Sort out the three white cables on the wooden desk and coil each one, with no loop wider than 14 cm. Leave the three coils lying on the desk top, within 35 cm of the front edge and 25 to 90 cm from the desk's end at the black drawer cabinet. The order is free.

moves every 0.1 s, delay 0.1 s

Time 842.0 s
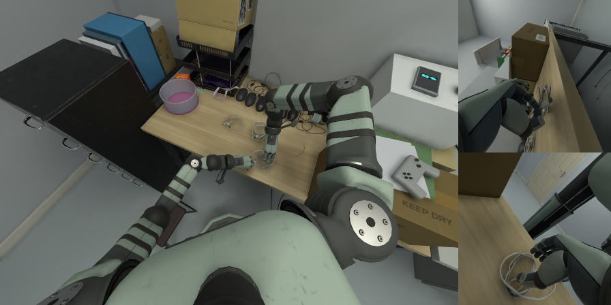C561 R550655333508600497477499403043t513511605i517567606m504567605r490568602e574564324 L525665325542580543410542509000t513468591i516458592m505462553r492464547e441634257

R523488501500507499500e512488494 L510501492499485499500e514514472
R520491500500507499500 L510500493499486500500t503487492i502511492e515510474
R511495499 L511501494499487500500t503491495i502508495
L512501495500488500500t502492495i501507495
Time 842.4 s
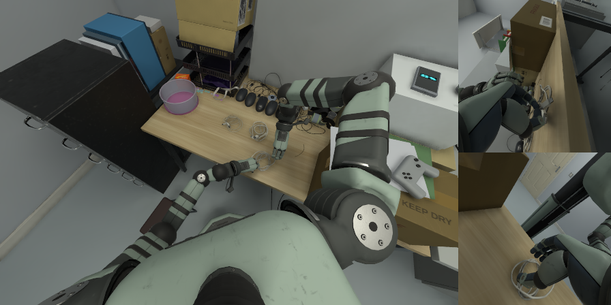C561 R558652334507600496469499405043t513511605i517567606m504567605r490568602e579561322 L529666323533581549410543489000t513468591i516458592m505462553r492464547e446640246

L511500496500488500500
L511501497500489500500
L510501497500489499500
L510500498499489499500i500507495
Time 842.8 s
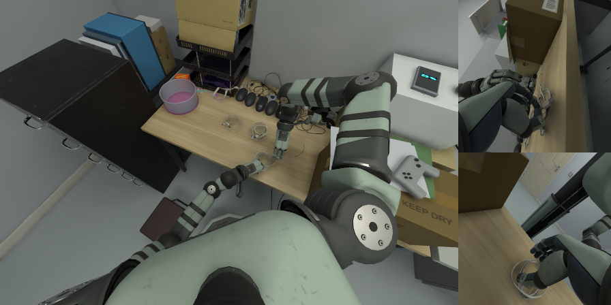C561 R558652334508600496469499405043t513511605i517567606m504567605r490568602e579561322 L534667323525581553414544473000t514469591i518458592m505462553r492464547e453642239

L509500500499489500500e511500497
L508500501499491500500e506499503
hold
hold
